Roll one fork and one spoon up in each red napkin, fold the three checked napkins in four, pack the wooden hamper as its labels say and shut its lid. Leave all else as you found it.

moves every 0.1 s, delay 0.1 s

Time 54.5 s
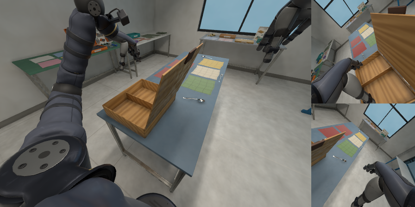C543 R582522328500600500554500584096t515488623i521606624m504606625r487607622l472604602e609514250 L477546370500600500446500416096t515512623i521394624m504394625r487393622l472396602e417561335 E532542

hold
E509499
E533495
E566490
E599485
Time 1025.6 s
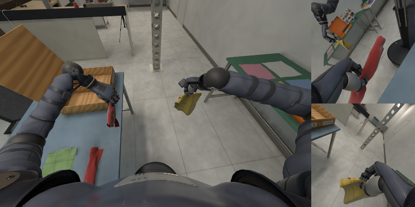C555 R547605341500600500490500599000t514543622i521557625m504557625r487552622l472554610e625562285 L442618337498599510403495522000t518458623i521442626m504444625r487448622l473447609e389596275 E500554

B501500500
B501500500
B503500500
B504500500
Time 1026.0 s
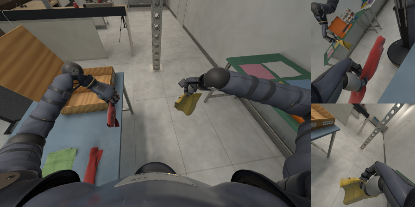C555 R547605341500600500490500599000t514543622i521557625m504557625r487552622l472554610e625562286 L442618337498599510403495522000t518458623i521442626m504444625r487448622l473447609e390596275 E500554

B505500500
B506500500
B508500500
B509500500
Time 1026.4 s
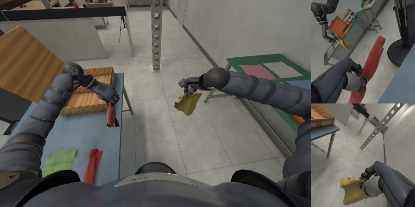C555 R547605341500600500490500599000t514543622i521557625m504557625r487552622l472554610e625562285 L442618337498599510403495522000t518458623i521442626m504444625r487448622l473447609e389596275 E500554

B509500500
B510500499
B511500499
B511500500
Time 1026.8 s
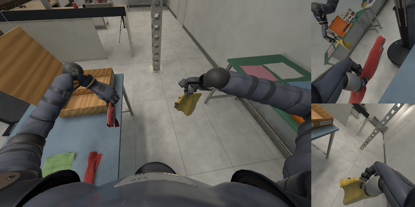C555 R547605341500600500490500599000t514543622i521557625m504557625r487552622l472554610e625562285 L442618337498599510403495522000t518458623i521442626m504444625r487448622l473447609e389596274 E500554

B510500500
B510500500
B510500500
B509500500
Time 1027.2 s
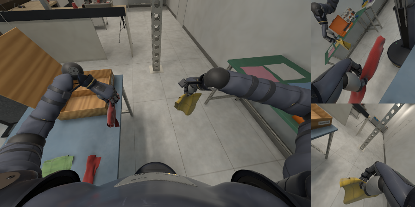C555 R547605341500600500490500599000t514543622i521557625m504557625r487552622l472554610e625562285 L442618337498599510403495522000t518458623i521442626m504444625r487448622l473447609e390596274 E500554

B508500500
B507500500
B507500500
B505500500
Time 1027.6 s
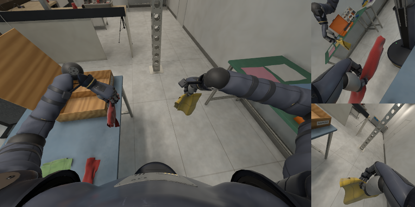C555 R547605341500600500490500599000t514543622i521557625m504557625r487552622l472554610e625562285 L442618337498599510403495522000t518458623i521442626m504444625r487448622l473447609e389596275 E500554

B504500500
hold
hold
B501500500
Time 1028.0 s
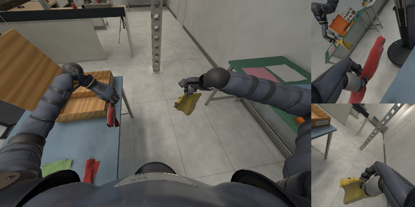C555 R547605341500600500490500599000t514543622i521557625m504557625r487552622l472554610e625562285 L442618337498599510403495522000t518458623i521442626m504444625r487448622l473447609e390595275 E500554

B502500500
B504500500
B505500500
B506500500
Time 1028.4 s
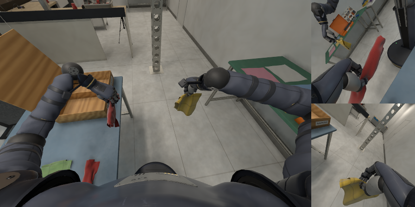C555 R547605342500600500490500599000t514543622i521557625m504557625r487552622l472554610e625562286 L442618337498599510403495522000t518458623i521442626m504444625r487448622l473447609e390596275 E500554

B507500500
B508500500
B509500500
B510500499
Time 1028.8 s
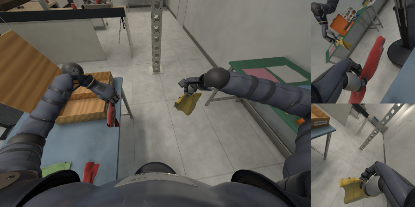C555 R547605341500600500490500599000t514543622i521557625m504557625r487552622l472554610e625562285 L442618337498599510403495522000t518458623i521442626m504444625r487448622l473447609e390596275 E500554

B510500499
B510500500
B511500500
B511500500
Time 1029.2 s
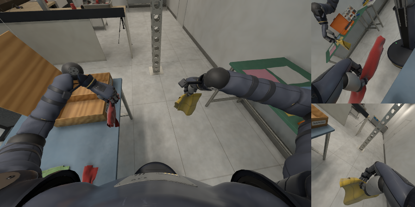C555 R547605341500600500490500599000t514543622i521557625m504557625r487552622l472554610e625562285 L442618337498599510403495522000t518458623i521442626m504444625r487448622l473447609e389596274 E500554

B510500500
B509500500
B509500500
B508500500
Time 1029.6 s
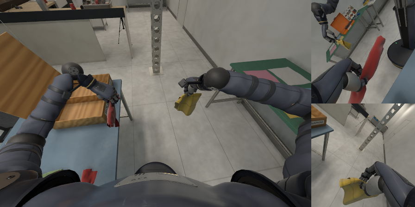C555 R547605341500600500490500599000t514543622i521557625m504557625r487552622l472554610e625562285 L442618337498599510403495522000t518458623i521442626m504444625r487448622l473447609e390596274 E500554

B507500500
B506500500
B504500500
B503500500
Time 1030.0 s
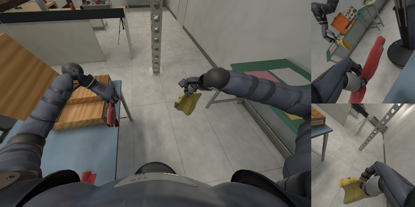C555 R547605341500600500490500599000t514543622i521557625m504557625r487552622l472554610e625562285 L442618337498599510403495522000t518458623i521442626m504444625r487448622l473447609e390596275 E500554

hold
hold
B501500500
B503500500
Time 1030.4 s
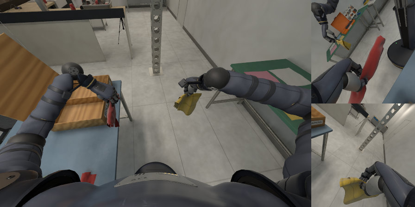C555 R547605341500600500490500599000t514543622i521557625m504557625r487552622l472554610e625562286 L442618337498599510403495522000t518458623i521442626m504444625r487448622l473447609e389596275 E500554

B504500500
B505500500
B507500500
B508500500
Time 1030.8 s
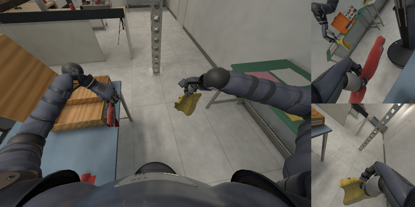C555 R547605341500600500490500599000t514543622i521557625m504557625r487552622l472554610e625562285 L442618337498599510403495522000t518458623i521442626m504444625r487448622l473447609e389596275 E500554

B509500500
B510500500
B510500499
B510500499
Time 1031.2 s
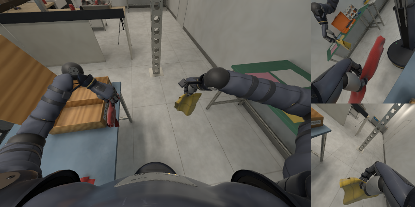C555 R547605341500600500490500599000t514543622i521557625m504557625r487552622l472554610e625562285 L442618337498599510403495522000t518458623i521442626m504444625r487448622l473447609e389596275 E500554

B510500500
B511500500
B510500500
B510500500
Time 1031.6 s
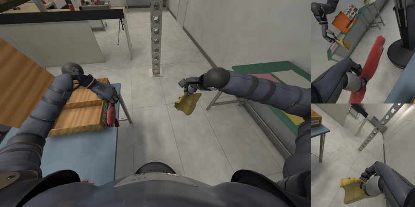C555 R547605341500600500490500599000t514543622i521557625m504557625r487552622l472554610e625562286 L442618337498599510403495522000t518458623i521442626m504444625r487448622l473447609e389596275 E500554

B509500500
B508500500
B507500500
B507500500
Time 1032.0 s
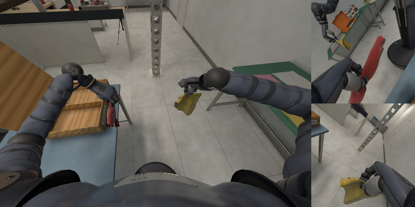C555 R547605341500600500490500599000t514543622i521557625m504557625r487552622l472554610e625562285 L442618337498599510403495522000t518458623i521442626m504444625r487448622l473447609e389596275 E500554

B505500500
B503500500
B502500500
hold
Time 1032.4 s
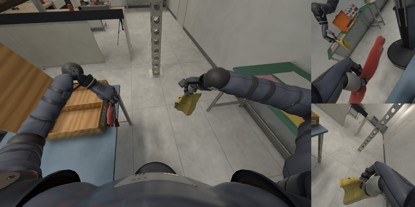C555 R547605341500600500490500599000t514543622i521557625m504557625r487552622l472554610e625562285 L442618337498599510403495522000t518458623i521442626m504444625r487448622l473447609e390596275 E500554

hold
B501500500
B502500500
B503500500
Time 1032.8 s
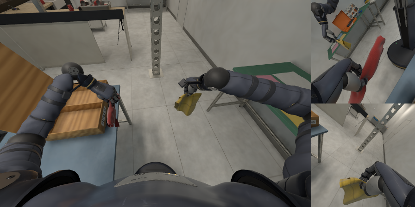C555 R547605342500600500490500599000t514543622i521557625m504557625r487552622l472554610e625562286 L442618337498599510403495522000t518458623i521442626m504444625r487448622l473447609e390596275 E500554

B503500500
B503500500
B504500500
B505500500
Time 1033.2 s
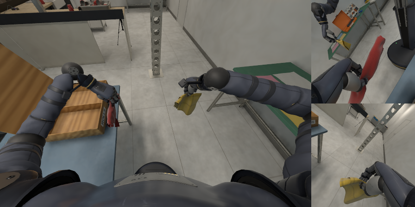C555 R547605341500600500490500599000t514543622i521557625m504557625r487552622l472554610e625562285 L442618337498599510403495522000t518458623i521442626m504444625r487448622l473447609e389596275 E500554

B506500500
B506500500
B507500500
B507500500
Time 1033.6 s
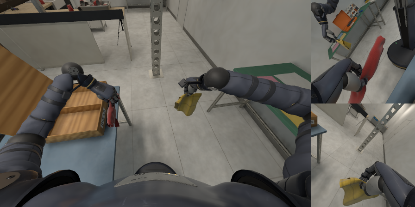C555 R547605341500600500490500599000t514543622i521557625m504557625r487552622l472554610e625562286 L442618337498599510403495522000t518458623i521442626m504444625r487448622l473447609e389596275 E500554

B508500500
B508500500
B509500500
B510500499
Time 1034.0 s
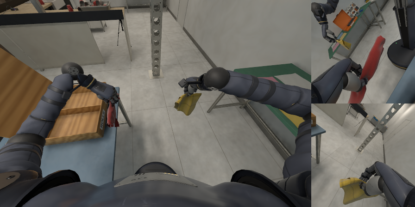C555 R547605341500600500490500599000t514543622i521557625m504557625r487552622l472554610e625562285 L442618337498599510403495522000t518458623i521442626m504444625r487448622l473447609e389596275 E500554

B510500499
B511500500
B511500500
B512500500
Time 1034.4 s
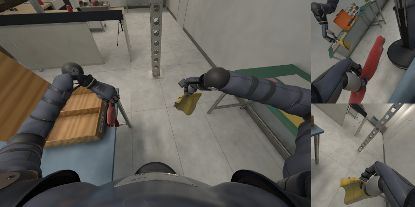C555 R547605341500600500490500599000t514543622i521557625m504557625r487552622l472554610e625562285 L442618337498599510403495522000t518458623i521442626m504444625r487448622l473447609e389596275 E500554

B512500500
B513500500
B513500500
B514500500
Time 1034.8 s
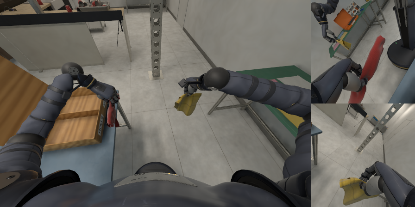C555 R547605341500600500490500599000t514543622i521557625m504557625r487552622l472554610e625562285 L442618337498599510403495522000t518458623i521442626m504444625r487448622l473447609e390596274 E500554

B514500500
B514500500
B515500500
B515500499
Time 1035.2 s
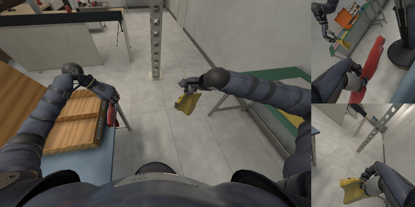C555 R547605341500600500490500599000t514543622i521557625m504557625r487552622l472554610e625562286 L442618337498599510403495522000t518458623i521442626m504444625r487448622l473447609e389596275 E500554

B516500499
B516500500
B516500500
B516500500
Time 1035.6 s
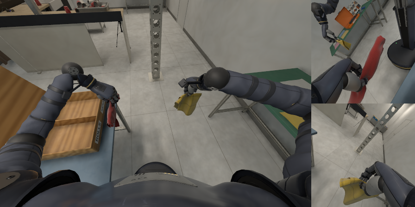C555 R547605341500600500490500599000t514543622i521557625m504557625r487552622l472554610e625562285 L442618337498599510403495522000t518458623i521442626m504444625r487448622l473447609e389596274 E500554

B517500500
B517500500
B517500500
B517500500
